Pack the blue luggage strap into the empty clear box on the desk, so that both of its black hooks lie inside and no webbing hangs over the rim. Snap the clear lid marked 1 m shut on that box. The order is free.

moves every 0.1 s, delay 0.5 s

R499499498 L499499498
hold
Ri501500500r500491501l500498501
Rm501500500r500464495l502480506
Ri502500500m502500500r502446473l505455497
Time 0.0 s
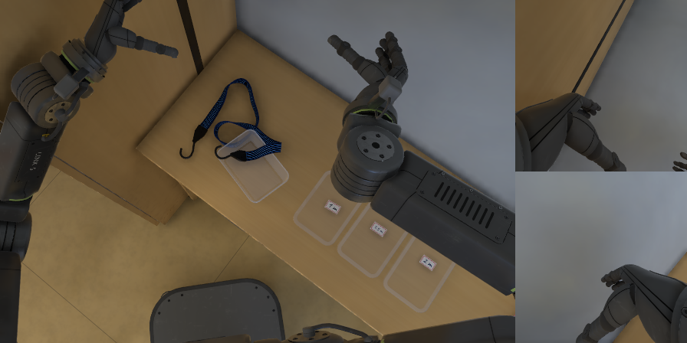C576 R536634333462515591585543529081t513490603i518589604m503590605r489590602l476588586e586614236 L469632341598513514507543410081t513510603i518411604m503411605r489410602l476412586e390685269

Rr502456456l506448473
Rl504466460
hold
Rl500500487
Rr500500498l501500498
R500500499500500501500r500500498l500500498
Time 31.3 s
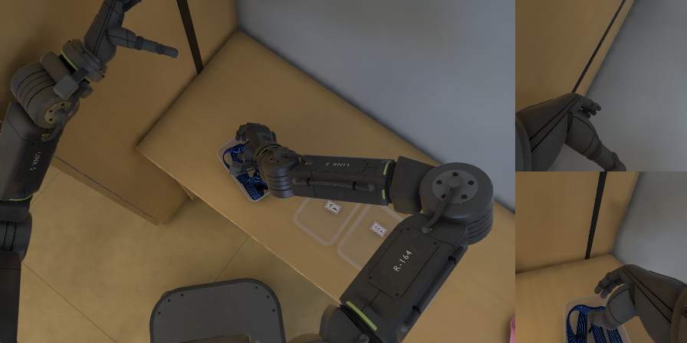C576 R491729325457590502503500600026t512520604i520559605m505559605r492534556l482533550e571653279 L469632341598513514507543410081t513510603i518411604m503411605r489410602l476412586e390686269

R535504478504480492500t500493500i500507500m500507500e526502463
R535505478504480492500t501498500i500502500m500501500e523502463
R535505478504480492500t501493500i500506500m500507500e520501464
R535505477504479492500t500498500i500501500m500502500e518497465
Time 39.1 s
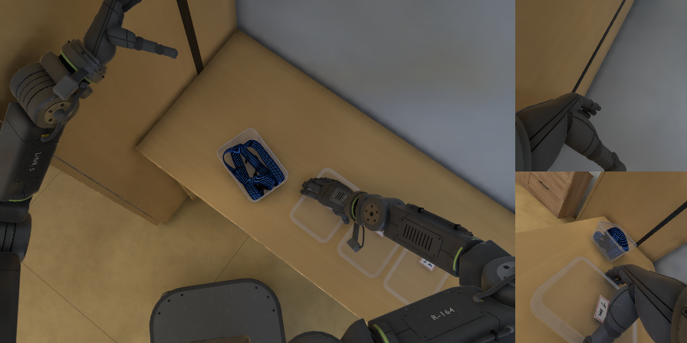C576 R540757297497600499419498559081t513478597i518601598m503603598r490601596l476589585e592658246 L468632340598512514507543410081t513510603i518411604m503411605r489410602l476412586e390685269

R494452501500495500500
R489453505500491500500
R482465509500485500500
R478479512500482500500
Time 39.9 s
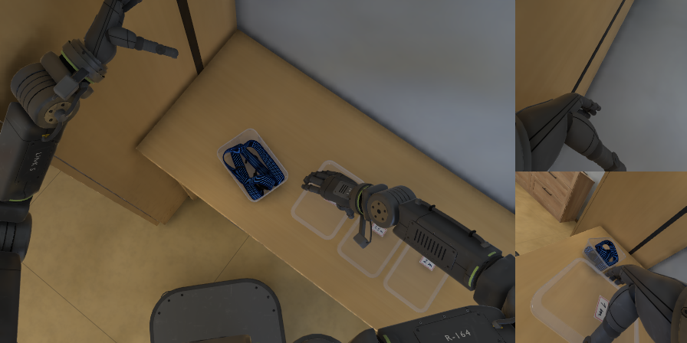C576 R538738298498600499416499554081t513478597i518601598m504602599r490601596l476589585e594653238 L469632340598513514507543410081t513510603i518411604m503411605r489410602l476412586e390685269

R476500511500478500500e484504537
R476500512500478500500r500495502
R476499512500479500500
R477499512500479500500
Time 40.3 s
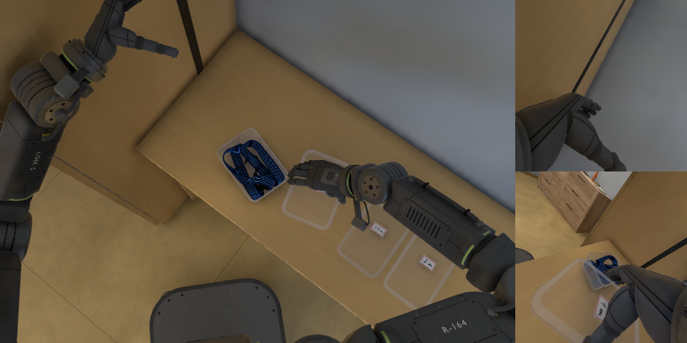C576 R530735303498600498405499531081t514479597i518601598m504602599r490601596l476589585e591655248 L469632341598513514507543410081t513510603i518411604m503411605r489410602l476412586e390685269

R477499512501479500500i500488505
R476499512501479500500
R476500512500479500500
R476500512500479499500
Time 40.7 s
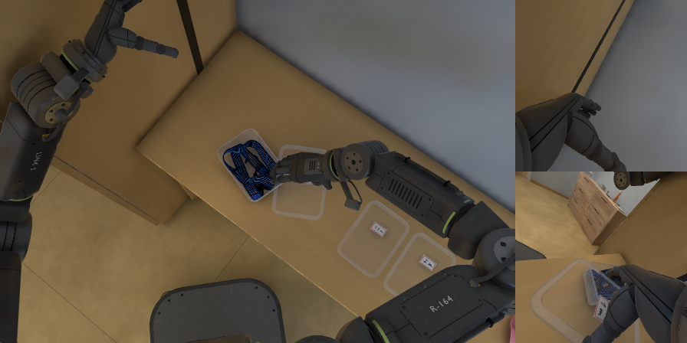C576 R522735307498600497400499505081t514479597i518601598m504602599r490601596l476589585e586656260 L469632341598513514507543410081t513510603i518411604m503411605r489410602l476412586e390685269

R476500512500479499500e470504531
R476499512501479500500e468502531
R477499511501480500500e468503528
R479499510501482500500
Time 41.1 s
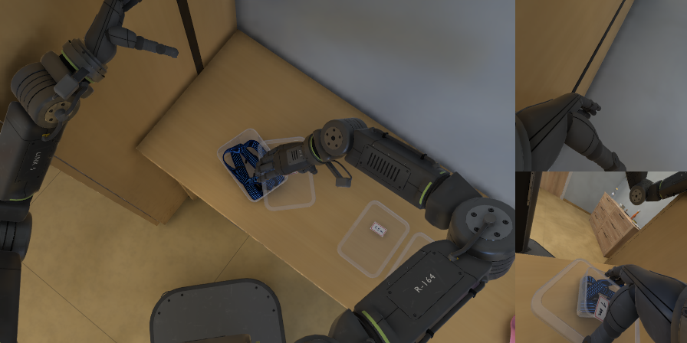C576 R514735312499600497402498479081t514479597i518601598m504602599r490601596l476589585e578659271 L469632341598513514507543410081t513510603i518411604m503411605r489410602l476412586e390685269

R484502507500487500500
R489504505500491500500
R495504502
R498502500
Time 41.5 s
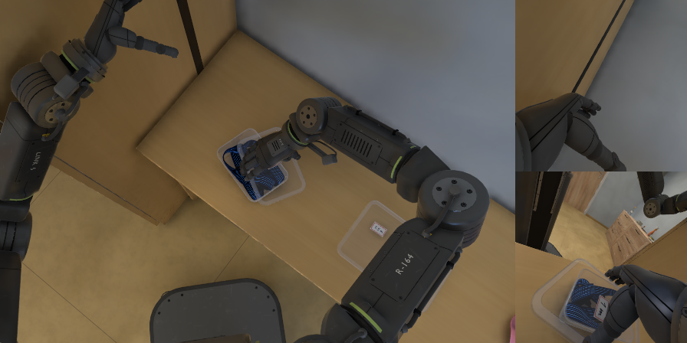C576 R506735316500600497411499455081t514479597i518601598m504602599r490601596l476589585e567660281 L469632341598513514507543410081t513510603i518411604m503411605r489410602l476412586e390686269

hold
hold
hold
R498501499500500499500
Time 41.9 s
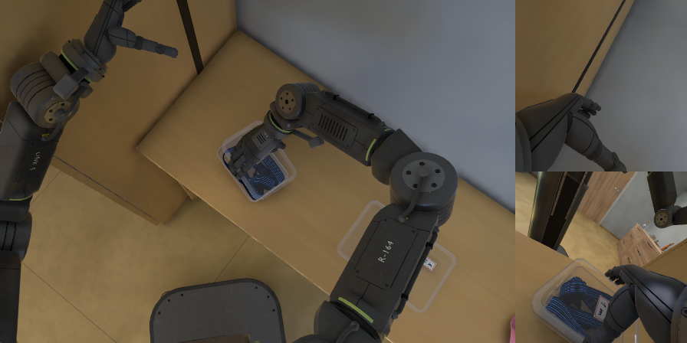C576 R501736319500600497419498441081t514479597i518601598m504602599r490601596l476589585e561662286 L469632341598513514507543410081t513510603i518411604m503411605r489410602l476412586e390686269

R497502498499500499500
R496503498498499498500
R496503498498499498500
R495504498498499498500
R494504497498500498500
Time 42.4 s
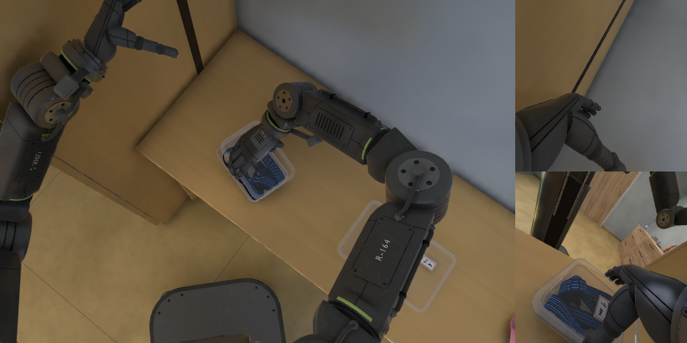C576 R500737319500600497419499441081t514479597i518601598m504602599r490601596l476589585e561662286 L469632341598513514507543410081t513510603i518411604m503411605r489410602l476412586e390686269

R495504497497500498500
R495504498
R496504498498499499500
R497504499
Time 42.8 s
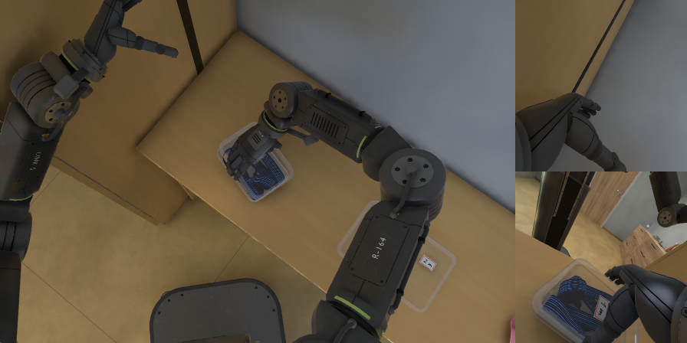C576 R499739319503600495420499440081t514479597i518601598m504602599r490601596l476589585e558663287 L469632341598513514507543410081t513510603i518411604m503411605r489410602l476412586e390686269

R499505499
R499506499
R499506498
R499506499
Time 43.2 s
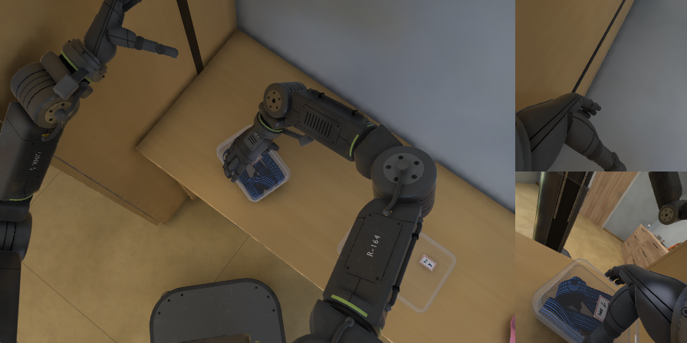C576 R498740318505600492420499440081t514479597i518601598m504602599r490601596l476589585e556664288 L469632341598513514507543410081t513510603i518411604m503411605r489410602l476412586e390686269

R500505499
R500505499
R500506499
R500506499
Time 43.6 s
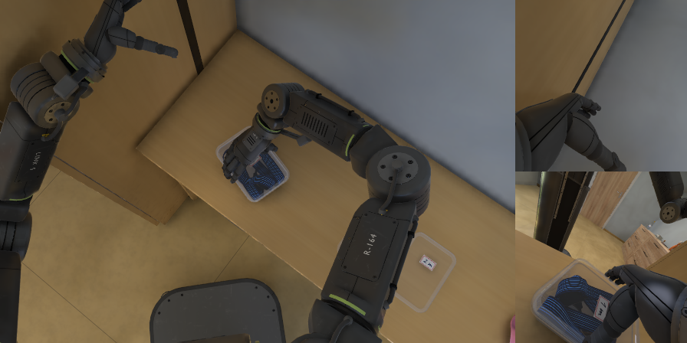C576 R497743318505599491420499440081t514479597i518601598m504602599r490601596l476589585e555666289 L469632341598513514507543410081t513510603i518411604m503411605r489410602l476412586e390686269

R500507498
R500499499
hold
hold
